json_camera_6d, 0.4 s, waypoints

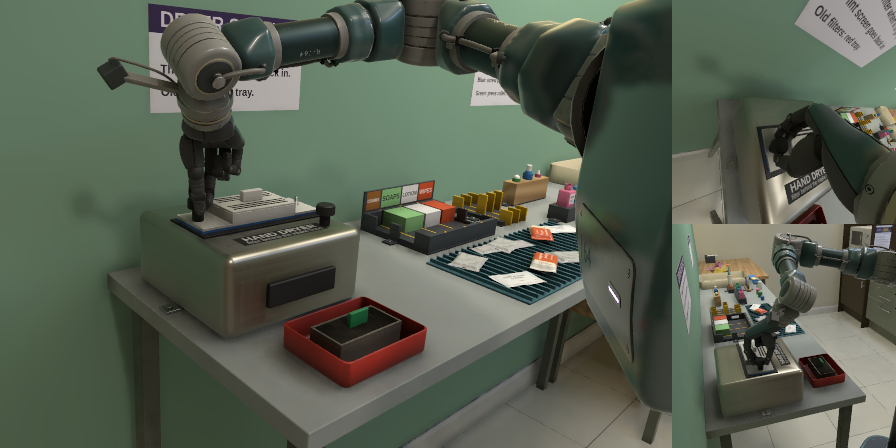R -187 -32 780, -8 95 31, -8 -31 95, 18, tips 13 28 124, 26 62 125, 6 60 124, -10 40 58, -21 40 53. Base. Camera 372, 8 -95 -30
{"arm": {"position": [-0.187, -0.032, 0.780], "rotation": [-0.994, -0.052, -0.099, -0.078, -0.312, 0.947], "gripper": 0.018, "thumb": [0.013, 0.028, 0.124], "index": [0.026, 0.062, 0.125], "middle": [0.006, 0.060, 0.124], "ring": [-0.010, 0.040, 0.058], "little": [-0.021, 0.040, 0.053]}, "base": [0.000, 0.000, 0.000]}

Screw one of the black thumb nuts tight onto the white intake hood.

{"arm": {"position": [-0.187, -0.031, 0.780], "rotation": [-0.629, -0.278, 0.726, 0.775, -0.147, 0.615], "gripper": 0.003, "thumb": [0.020, 0.060, 0.111], "index": [0.021, 0.043, 0.118], "middle": [0.005, 0.047, 0.118], "ring": [-0.010, 0.041, 0.057], "little": [-0.021, 0.040, 0.052]}, "base": [0.000, 0.000, 0.000]}
